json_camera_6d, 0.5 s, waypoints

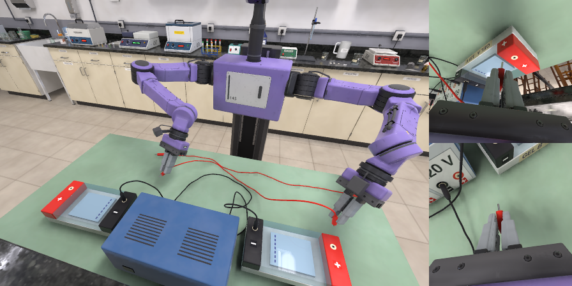R -180 97 714, -36 93 11, -80 -36 47, 11. L 324 192 504, -47 85 24, 42 45 -79, 11. Base. Camera 583, 1 -80 -59
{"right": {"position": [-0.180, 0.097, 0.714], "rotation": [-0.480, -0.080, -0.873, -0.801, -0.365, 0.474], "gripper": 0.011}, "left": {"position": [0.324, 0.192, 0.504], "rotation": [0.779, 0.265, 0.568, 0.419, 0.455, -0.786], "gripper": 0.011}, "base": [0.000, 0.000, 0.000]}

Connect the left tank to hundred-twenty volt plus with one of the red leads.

{"right": {"position": [-0.168, 0.157, 0.664], "rotation": [-0.274, -0.016, -0.962, -0.939, -0.211, 0.271], "gripper": 0.000}, "left": {"position": [0.325, 0.230, 0.484], "rotation": [0.545, 0.389, 0.743, 0.553, 0.499, -0.667], "gripper": 0.000}, "base": [0.000, 0.000, 0.000]}
